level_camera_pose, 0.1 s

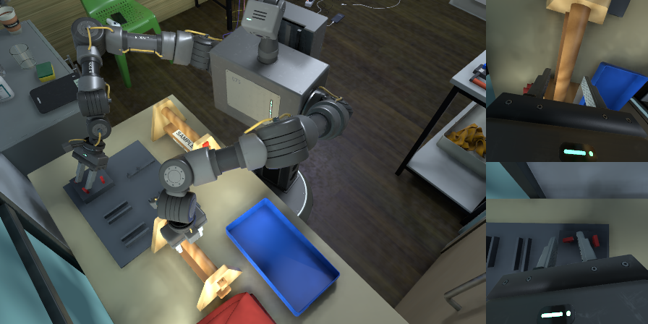R -542 996 599, -37 74 -56, -84 -1 55, 38. L -152 904 357, 0 100 0, 74 0 67, 60. Base. Camera 1880, 0 83 56, 100 0 0
R365749400463574444416499555038 L462726339500600500574500567060 B500500500

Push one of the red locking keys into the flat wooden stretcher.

R365751400 L462728339500600500574500568060
